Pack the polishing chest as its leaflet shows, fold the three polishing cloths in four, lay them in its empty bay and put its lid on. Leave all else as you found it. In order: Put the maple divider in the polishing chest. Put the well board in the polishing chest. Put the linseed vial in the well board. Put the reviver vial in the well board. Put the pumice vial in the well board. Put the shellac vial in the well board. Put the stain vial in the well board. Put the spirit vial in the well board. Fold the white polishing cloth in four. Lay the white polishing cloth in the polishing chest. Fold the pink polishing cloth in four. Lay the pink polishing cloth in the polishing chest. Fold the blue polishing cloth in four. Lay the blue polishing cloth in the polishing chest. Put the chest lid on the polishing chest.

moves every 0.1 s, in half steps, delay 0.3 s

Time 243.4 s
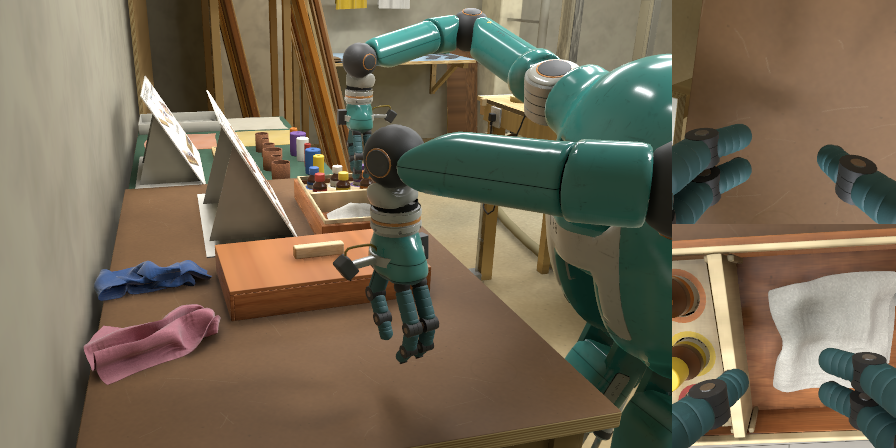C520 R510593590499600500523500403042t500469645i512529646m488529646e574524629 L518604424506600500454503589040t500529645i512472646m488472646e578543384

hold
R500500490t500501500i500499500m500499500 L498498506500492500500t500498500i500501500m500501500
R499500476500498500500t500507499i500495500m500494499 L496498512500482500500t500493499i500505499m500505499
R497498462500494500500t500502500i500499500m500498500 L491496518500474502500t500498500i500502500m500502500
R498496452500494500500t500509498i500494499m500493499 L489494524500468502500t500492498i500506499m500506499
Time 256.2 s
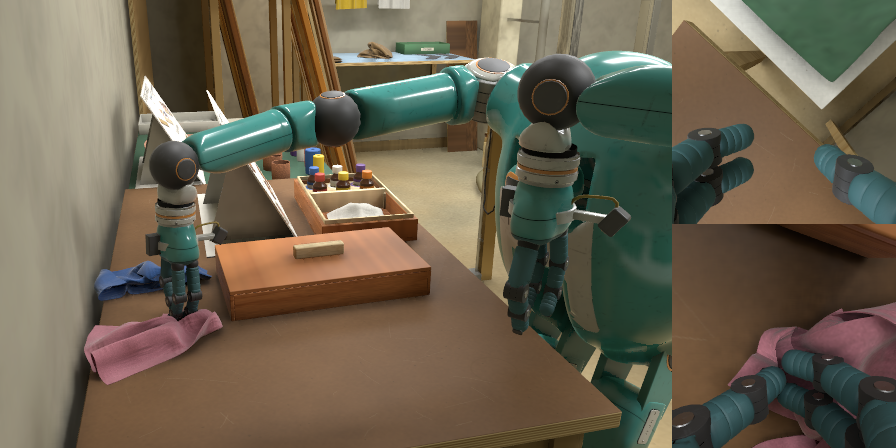C520 R437621472496600493561496421000t500493647i512507647m488502648e497555523 L551583403500600500443500418037t500527645i512474647m488474647e621530375

Rt500527482i500478489m500478487
Rt500524484
Rt500521486i500486492
Ri500487493m500481489
R498504502
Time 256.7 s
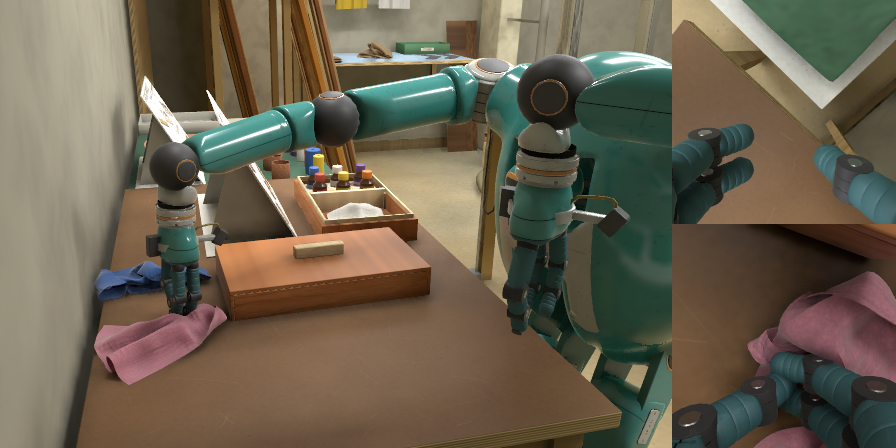C520 R437622473496600493561497421000t500500643i512499643m488499646e497555523 L551583403500600500443500418037t500527645i512474647m488474647e621531375

R500506500
hold
R500506500
hold
hold
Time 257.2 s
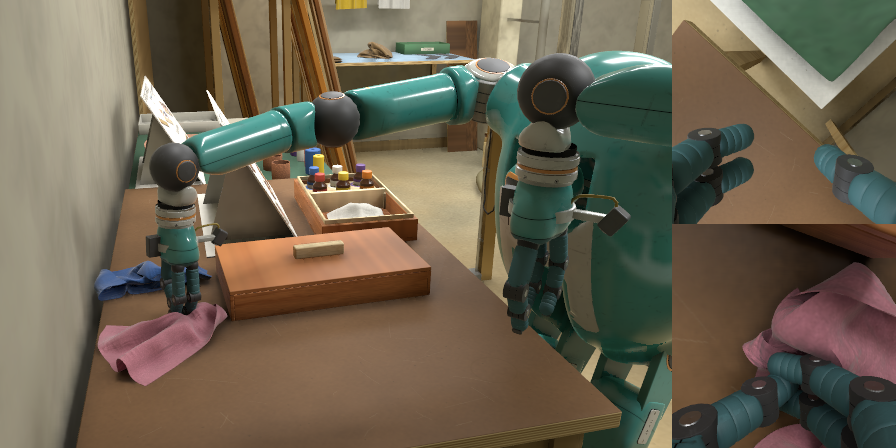C520 R437622473496600493561497421000t500500643i512499643m488499646e497555523 L551583403500600500443500418037t500527645i512474647m488474647e621530375

hold
hold
R500506500
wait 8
R502496500
R504490502
R506480502
R508472502
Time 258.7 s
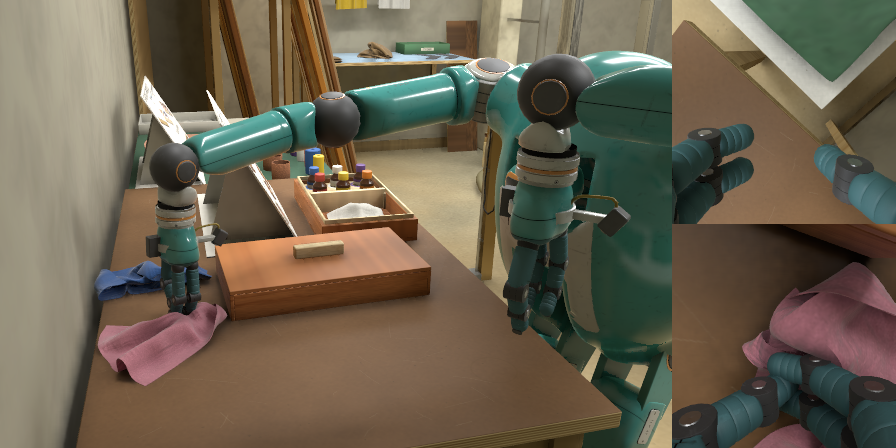C520 R437622473496600493561497421000t500500643i512499643m488499646e497555524 L551583403500600500443500418037t500527645i512474647m488474647e621531375

R508466500500502498500
R510468498t500520487
R512468498500510500500
R512470498500518500500
R512468498500522500500t500499500i500503502m500502499
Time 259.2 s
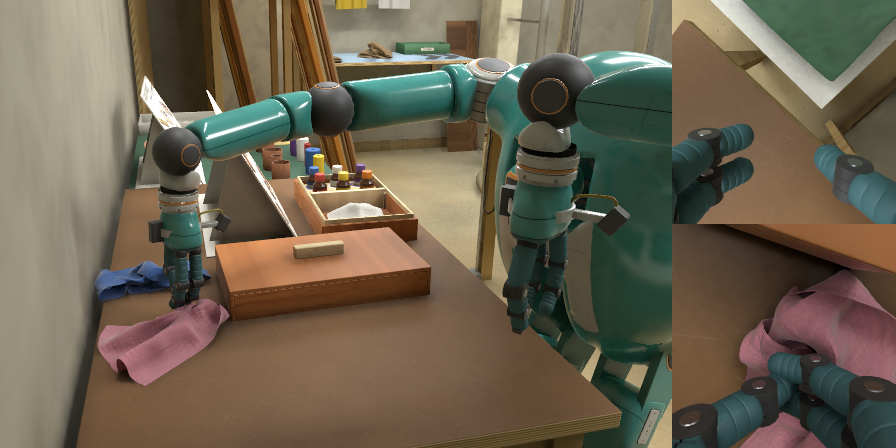C520 R439614473497600493559497420000t500500643i512499643m488499646e494551529 L551583403500600500443500418037t500527645i512474647m488474647e621530375

R514470496500520500500
R510476496498516500500t500501500m500500499
R508484498500512500500t500510495i500494497m500491495
R504492500500508500500t500507496i500496498m500493497
Rt500500499i500501500m500499499
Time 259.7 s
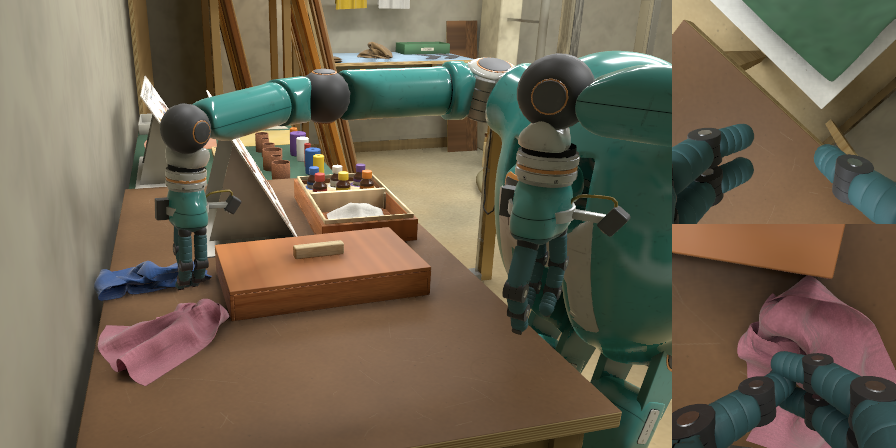C520 R442606472495600494546496411000t500498644i512501645m488502646e493546534 L551583403500600500443500418037t500527645i512474647m488474647e621530375

Rt500496501i500505502m500502501
Rt500496501
Rt500497500m500501500
hold
Rm500501500
R500500500t500493501i500508502m500506501
Rt500480503i500521504m500519503
Rt500472503i500532504m500529503
